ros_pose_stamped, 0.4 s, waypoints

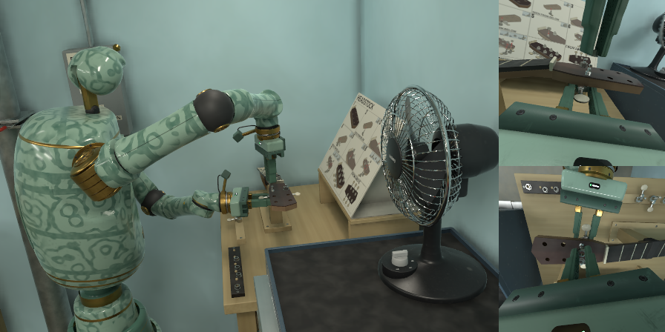R 533 -140 243, -1 -1 -100, -2 100 -1, 12. L 534 -138 172, 93 -37 2, -37 -93 0, 24. Base. Camera 124 -1350 735, 26 91 -33, 95 -30 -9
right_pose: {position: {x: 0.5326, y: -0.1396, z: 0.2426}, orientation: {x: 0.011, y: -1.000, z: 0.004, w: 0.005}}
right_gripper: {position: 0.0124}
left_pose: {position: {x: 0.5339, y: -0.1378, z: 0.1722}, orientation: {x: 0.689, y: -0.134, z: 0.700, w: 0.133}}
left_gripper: {position: 0.0240}
base: {forward: 0.0000, left: 0.0000, turn_left: 0.000}

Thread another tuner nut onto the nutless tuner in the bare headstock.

right_pose: {position: {x: 0.5325, y: -0.1402, z: 0.2235}, orientation: {x: 0.012, y: -1.000, z: 0.004, w: 0.004}}
right_gripper: {position: 0.0000}
left_pose: {position: {x: 0.5340, y: -0.1377, z: 0.1732}, orientation: {x: 0.688, y: -0.134, z: 0.701, w: 0.133}}
left_gripper: {position: 0.0004}
